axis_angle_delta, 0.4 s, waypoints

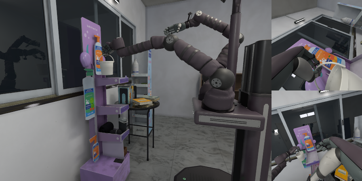R 371 -304 1229, 51 64 -58, 85 -48 22, 114, tips 15 -24 137, 21 109 141, 4 109 141, -13 110 136, -28 111 118. L 884 -51 1024, 77 -27 -58, -29 66 -69, 0, tips 14 -40 138, 21 -47 141, 4 -45 140, -13 -42 136, -27 -45 121. Camera 228 1038 894, 33 -93 -14, -94 -34 -1

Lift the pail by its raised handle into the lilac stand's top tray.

right position: 0.0 0.0 0.0; rotation: -0.91 0.33 0.25 0.1
left position: 0.3 -10.9 0.1; rotation: -0.38 -0.93 0.02 2.3; thumb: 0.2 -1.1 -0.4; index: -0.1 0.9 -0.4; middle: 0.0 0.2 -0.1; ring: 0.0 -0.1 0.0; little: 0.0 0.0 0.0
